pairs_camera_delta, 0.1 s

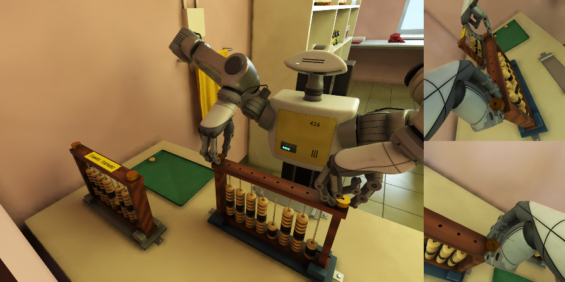R 22 42 602, 7 87 49, -69 40 -61, 20, tips 15 32 134, 26 68 135, 7 68 134, -11 47 60. L 266 117 442, 6 87 48, 90 16 -40, 20, tips 16 -32 133, 26 -68 135, 6 -69 135, -11 -46 60. Base. Camera 577, -6 -87 -49

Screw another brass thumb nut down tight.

R: position x=-2 y=+1 z=-2 rotation rx=+2.2 ry=+25.2 rz=+15.0 grip=-15 thumb thumb_x=+0 thumb_y=+16 thumb_z=-5 index index_x=-1 index_y=-7 index_z=-2 middle middle_x=-1 middle_y=-5 middle_z=-2 ring ring_x=+0 ring_y=-1 ring_z=+0 | L: position x=-1 y=+1 z=-1 rotation rx=+2.4 ry=+25.2 rz=+14.1 grip=-15 thumb thumb_x=+0 thumb_y=-14 thumb_z=-5 index index_x=-1 index_y=+8 index_z=-2 middle middle_x=+0 middle_y=+8 middle_z=-3 ring ring_x=+0 ring_y=+1 ring_z=+1 | base forward=+0 left=+0 turn_left=+0.0
